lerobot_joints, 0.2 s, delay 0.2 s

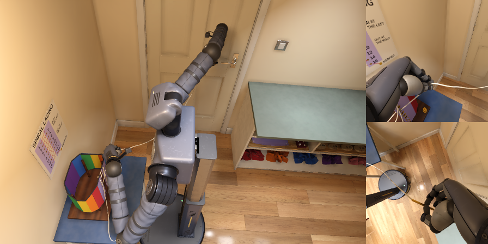R joints 51 140 -114 51 150 -96 -46, -178 -644 519, -23 73 -64, 53 -46 -71, 0, tips 18 37 106, 20 51 108, 7 44 68, -10 41 60, -21 41 55. L joints 24 24 -54 133 39 -65 41, 317 -90 366, -24 -52 -82, -74 65 -19, 0, tips 15 -43 126, 22 -52 126, 4 -48 126, -13 -47 121, -27 -49 110. Torso joints 922. Base. Camera 46 649 1600, -4 -61 -79, -100 -3 7
{"right_j1.pos": 50.6, "right_j2.pos": 140.0, "right_j3.pos": -113.9, "right_j4.pos": 51.2, "right_j5.pos": 149.7, "right_j6.pos": -95.9, "right_j7.pos": -46.5, "right_grip.pos": 0, "right_thumb_x.pos": 17.8, "right_thumb_y.pos": 37.4, "right_thumb_z.pos": 106.4, "right_index_x.pos": 19.6, "right_index_y.pos": 51.5, "right_index_z.pos": 108.3, "right_middle_x.pos": 6.8, "right_middle_y.pos": 44.2, "right_middle_z.pos": 67.7, "right_ring_x.pos": -10.0, "right_ring_y.pos": 41.2, "right_ring_z.pos": 60.0, "right_little_x.pos": -21.2, "right_little_y.pos": 40.5, "right_little_z.pos": 54.7, "left_j1.pos": 24.3, "left_j2.pos": 23.8, "left_j3.pos": -53.5, "left_j4.pos": 133.0, "left_j5.pos": 39.5, "left_j6.pos": -64.8, "left_j7.pos": 40.9, "left_grip.pos": 0, "left_thumb_x.pos": 14.6, "left_thumb_y.pos": -42.6, "left_thumb_z.pos": 125.6, "left_index_x.pos": 21.7, "left_index_y.pos": -52.2, "left_index_z.pos": 126.2, "left_middle_x.pos": 3.6, "left_middle_y.pos": -47.6, "left_middle_z.pos": 125.5, "left_ring_x.pos": -13.0, "left_ring_y.pos": -47.0, "left_ring_z.pos": 121.2, "left_little_x.pos": -27.3, "left_little_y.pos": -49.1, "left_little_z.pos": 109.6, "t1.pos": 922.1, "forward.pos": 0.0, "left.pos": 0.0, "turn_left.pos": 0.0}

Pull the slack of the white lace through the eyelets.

{"right_j1.pos": 61.5, "right_j2.pos": 133.7, "right_j3.pos": -116.1, "right_j4.pos": 59.6, "right_j5.pos": 150.0, "right_j6.pos": -98.6, "right_j7.pos": -38.9, "right_grip.pos": 0, "right_thumb_x.pos": 18.9, "right_thumb_y.pos": 41.4, "right_thumb_z.pos": 105.4, "right_index_x.pos": 20.6, "right_index_y.pos": 47.5, "right_index_z.pos": 105.3, "right_middle_x.pos": 6.8, "right_middle_y.pos": 44.3, "right_middle_z.pos": 65.5, "right_ring_x.pos": -10.0, "right_ring_y.pos": 42.2, "right_ring_z.pos": 57.9, "right_little_x.pos": -21.2, "right_little_y.pos": 40.6, "right_little_z.pos": 53.7, "left_j1.pos": 28.8, "left_j2.pos": 25.0, "left_j3.pos": -42.1, "left_j4.pos": 137.2, "left_j5.pos": 60.6, "left_j6.pos": -65.4, "left_j7.pos": 47.0, "left_grip.pos": 0, "left_thumb_x.pos": 16.7, "left_thumb_y.pos": -58.9, "left_thumb_z.pos": 120.1, "left_index_x.pos": 20.5, "left_index_y.pos": -42.3, "left_index_z.pos": 122.8, "left_middle_x.pos": 4.1, "left_middle_y.pos": -44.1, "left_middle_z.pos": 123.8, "left_ring_x.pos": -13.0, "left_ring_y.pos": -46.8, "left_ring_z.pos": 121.2, "left_little_x.pos": -27.2, "left_little_y.pos": -49.1, "left_little_z.pos": 109.6, "t1.pos": 922.4, "forward.pos": -0.1, "left.pos": 0.0, "turn_left.pos": 0.0}
